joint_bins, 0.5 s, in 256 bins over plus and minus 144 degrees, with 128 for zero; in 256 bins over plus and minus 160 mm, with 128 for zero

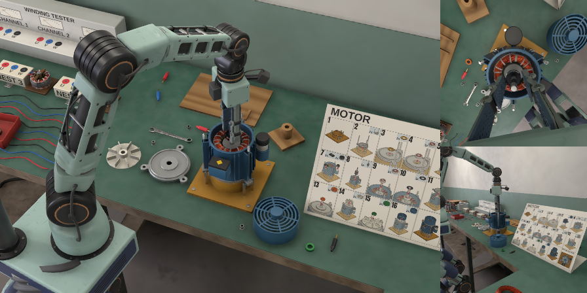R joints 48 16 31 104 -9 63 23, 444 -168 197, 0 0 -100, -60 -80 0, 38. Torso joints 296. Camera -557 -752 1358, 58 36 -73, 51 -86 -2

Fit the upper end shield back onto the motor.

128 125 128 124 130 135 127 70 128
